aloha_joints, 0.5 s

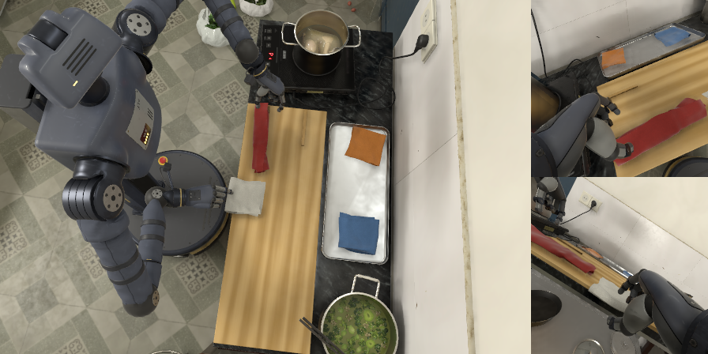R joints 18 44 -101 127 -65 -83 104, 310 -84 781, 58 18 -79, 80 6 60, 29, tips 15 17 124, 15 78 126, 6 43 74, -10 41 66, -21 39 59. L joints 56 73 -81 124 50 -45 69, 439 227 848, -13 -34 -93, -99 1 13, 39, tips 15 -10 124, 15 -84 125, 6 -44 74, -10 -40 66, -21 -39 60. Torso joints 681. Base. Camera 473 -404 2007, -2 31 -95, 100 9 1
[0.983, 1.282, -1.421, 2.172, 0.872, -0.793, 1.211, 0.41, 0.015, -0.010, 0.124, 0.015, -0.084, 0.125, 0.006, -0.044, 0.074, -0.010, -0.040, 0.066, -0.021, -0.039, 0.060, 0.321, 0.772, -1.767, 2.208, -1.128, -1.451, 1.822, 0.30, 0.015, 0.017, 0.124, 0.015, 0.078, 0.126, 0.006, 0.043, 0.074, -0.010, 0.041, 0.066, -0.021, 0.039, 0.059, 0.681, 0.000, 0.000, 0.000]

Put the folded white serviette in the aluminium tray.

[0.983, 1.282, -1.421, 2.172, 0.871, -0.793, 1.211, 0.41, 0.015, -0.010, 0.124, 0.015, -0.084, 0.125, 0.006, -0.044, 0.074, -0.010, -0.040, 0.066, -0.021, -0.039, 0.060, 0.262, 0.687, -1.811, 1.917, -1.502, -1.548, 1.996, 0.30, 0.015, 0.016, 0.125, 0.014, 0.078, 0.126, 0.006, 0.043, 0.074, -0.010, 0.041, 0.065, -0.021, 0.039, 0.059, 0.681, 0.000, 0.000, 0.000]
